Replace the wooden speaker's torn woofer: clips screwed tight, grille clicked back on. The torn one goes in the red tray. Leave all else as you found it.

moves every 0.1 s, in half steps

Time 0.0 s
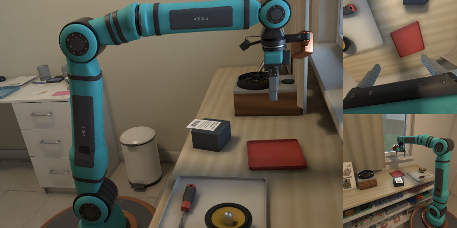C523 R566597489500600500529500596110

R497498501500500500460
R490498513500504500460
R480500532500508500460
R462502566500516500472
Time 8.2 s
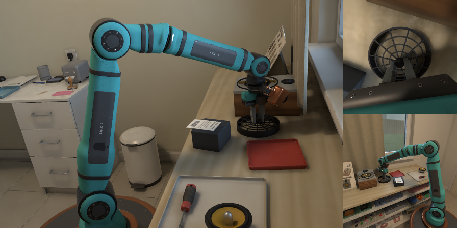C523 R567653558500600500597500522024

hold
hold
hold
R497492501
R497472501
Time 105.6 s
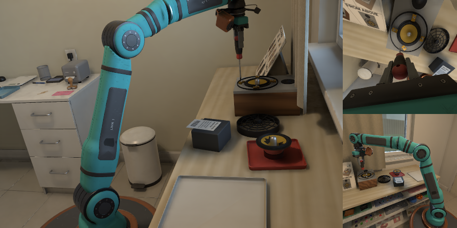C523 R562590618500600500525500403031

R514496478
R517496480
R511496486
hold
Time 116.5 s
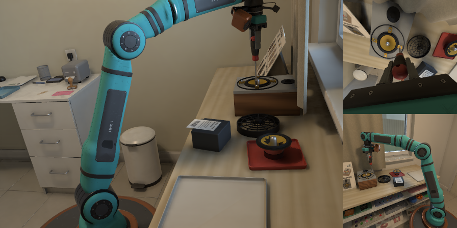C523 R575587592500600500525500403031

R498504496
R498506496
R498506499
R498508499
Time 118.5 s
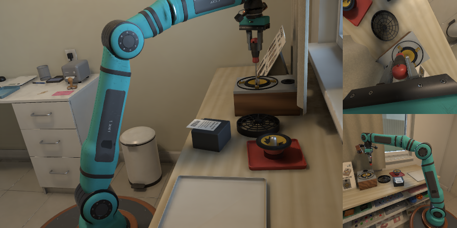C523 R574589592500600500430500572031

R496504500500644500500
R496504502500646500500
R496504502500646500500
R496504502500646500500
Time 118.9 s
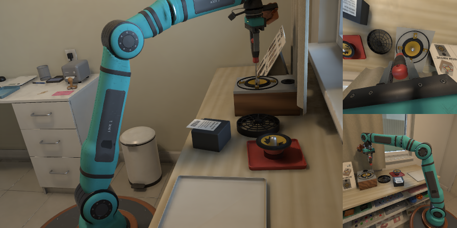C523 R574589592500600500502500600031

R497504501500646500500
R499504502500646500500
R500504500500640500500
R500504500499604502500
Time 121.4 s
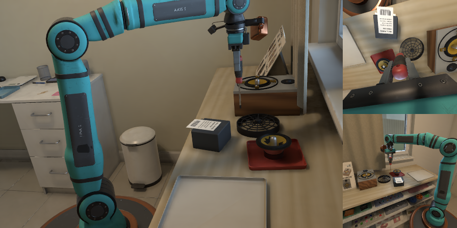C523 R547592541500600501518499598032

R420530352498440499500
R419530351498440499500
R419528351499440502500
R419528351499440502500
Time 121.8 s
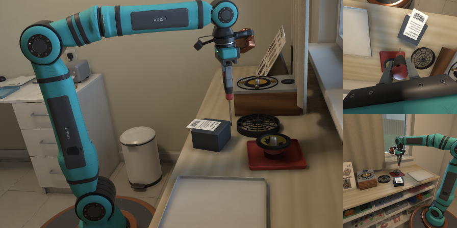C523 R535597520500600501489500599032

R420528352497440501500
R420530352497440501500
R420530352497440501500
R419530351496440502500
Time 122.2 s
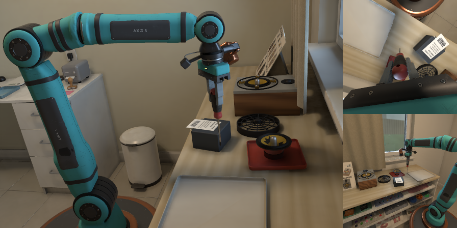C523 R521603493500600500453500588032

R420530349493440503500
R420530349490442505500
R420530349485442509500
R419528346481444512500
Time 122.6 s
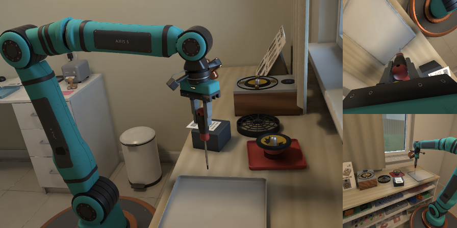C523 R508608469499600497427501568032

R419528346477444514500
R419528346476446516500
R423526351474448515500
R428524361474452515500
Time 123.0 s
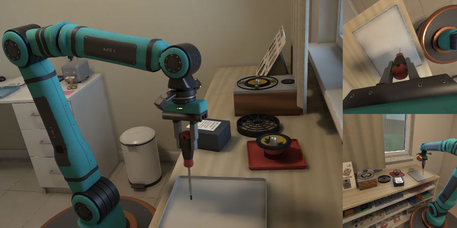C523 R495614445495599484409502542032

R444522390474462512500
R460522421474474512500
R478522456473486509500
R490522478474494507500
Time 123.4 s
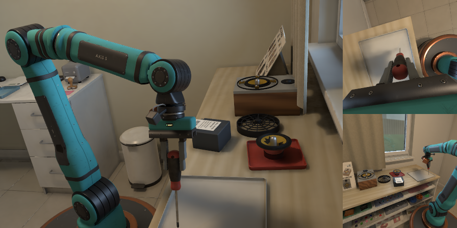C523 R488618430492595470403500525032

R496524491
R500528500489500503500
R504530517
R509532539
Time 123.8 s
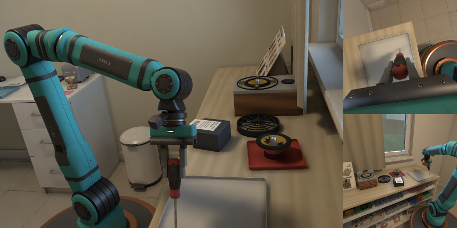C523 R487623429490592462403500524032

R513538558
R516550573
R517568579
R518582577
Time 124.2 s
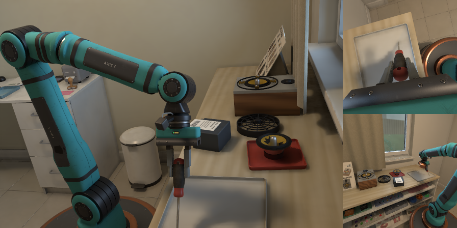C523 R490629439490591460403500524032

R517594572
R514602561
R509600550
R506596539
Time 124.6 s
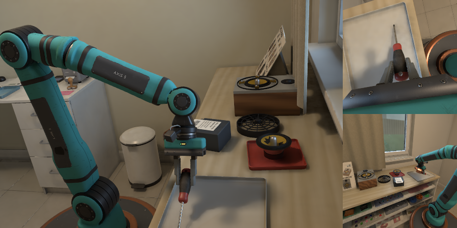C523 R493645449490591460403500524031

R505580526
R502564515
R499540509
R499524506
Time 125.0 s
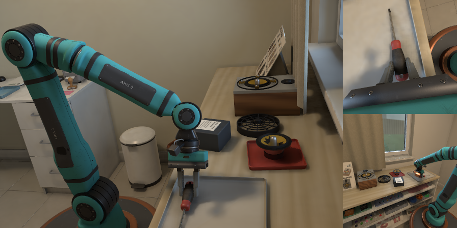C523 R494656453490592461403500524032

hold
R499504502503500499500
hold
hold
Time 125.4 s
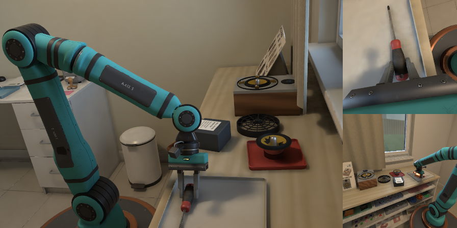C523 R493657453490592461403500524032

hold
R499500502501500498515
hold
hold
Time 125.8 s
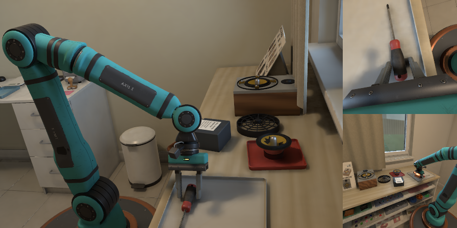C523 R494658453491592462403500524047

hold
R499486502504500500500
R499464502511500497500
R504442509517498496500
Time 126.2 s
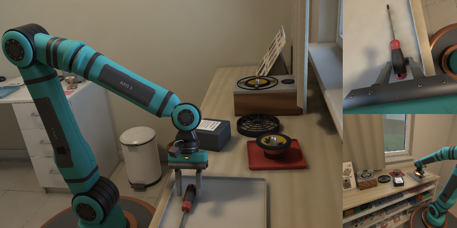C523 R494655453491593465403500524047

R512430522524492496500
R526434545528484496500
R547452572533472497500
R565468599534460498500
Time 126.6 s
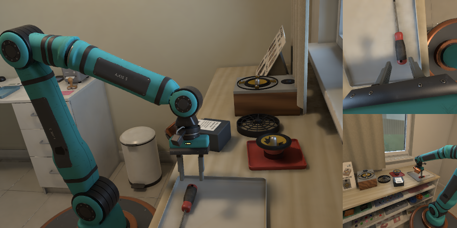C523 R498646461496598479401499514047

R582478622536450499500
R591484637533444499500
R596484642529442499500
R596484645522442499500
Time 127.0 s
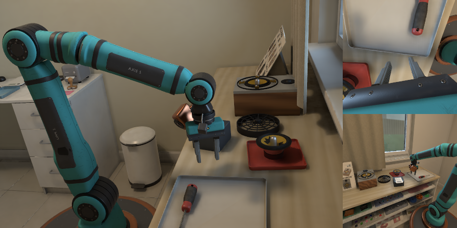C523 R513643482500600495401499484047

R596484642513442501500
R597484640509442501500
R597484640504442500500
R595484639503442499500
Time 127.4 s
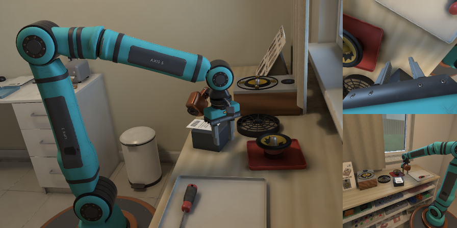C523 R529640504500600499411499454047

R595484639501442498500
R595484639501442498500
R595484639503444499500
R595484639502444501500
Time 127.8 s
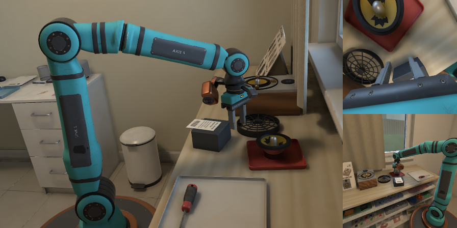C523 R544638526500600499430500428047

R596484637502446501500
R594486636501446498500
R594486634501448498500
R581486619501454498500
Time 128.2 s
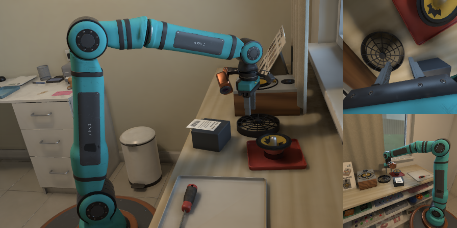C523 R560635547500600499454499411047

R566488595501464498500
R543492564501476498500
R521494534
hold
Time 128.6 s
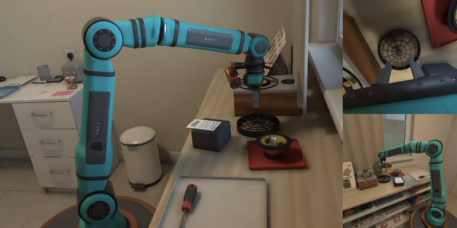C523 R567635558500600499467500406047

hold
hold
R498514499500500500490
R498532499
R498556499
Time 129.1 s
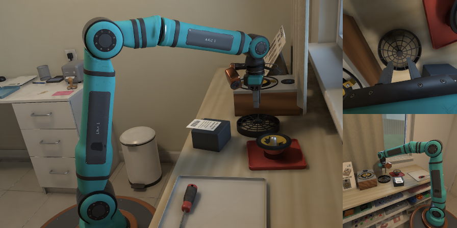C523 R567636558500600500467500406037

R498570499
R497574498
R498566499
R497552498
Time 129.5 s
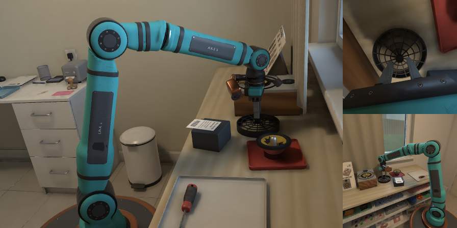C523 R567648558500600500467500406037

R498538499
hold
R498510499
hold
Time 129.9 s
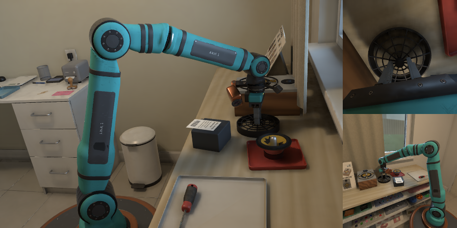C523 R567653558500600500467500406037

hold
hold
R498496499500500500463
hold
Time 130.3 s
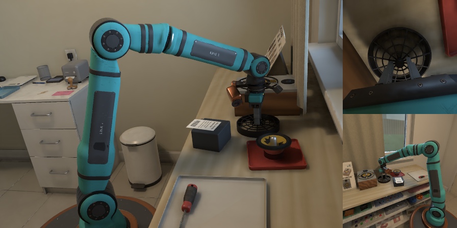C523 R567653558500600500467500406025

hold
hold
R498494499
R497476501
R497450501
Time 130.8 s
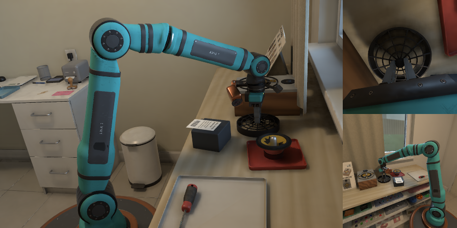C523 R567653558500600500467500406022

R498412499
R498382499
R497358498
R496350500
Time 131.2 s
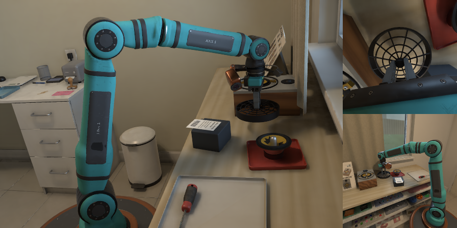C523 R567634558500600500467500406022

R498364503
R502386513
R506420532
R511448554
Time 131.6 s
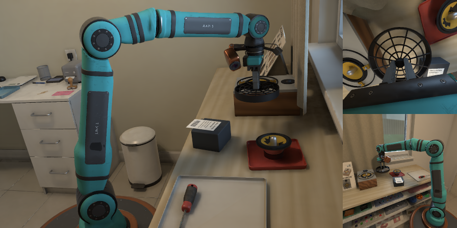C523 R568617560500600500467500406022

R517472586
R524484614
R528492637503498499500
R530494646
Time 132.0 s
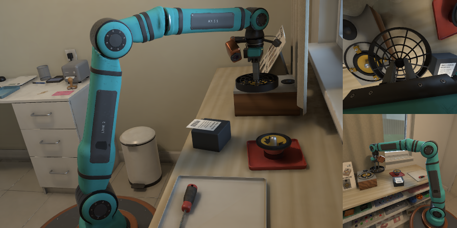C523 R572614579500600499467499406022

R530494648
R530492646
R525490626
R519492602
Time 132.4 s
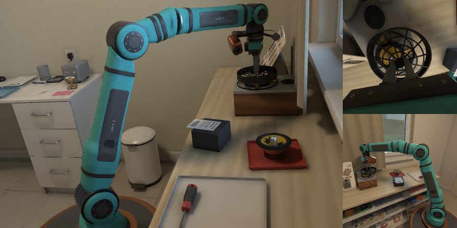C523 R576613599500600500468500405022

R512502564
R506512536
R502512515
hold
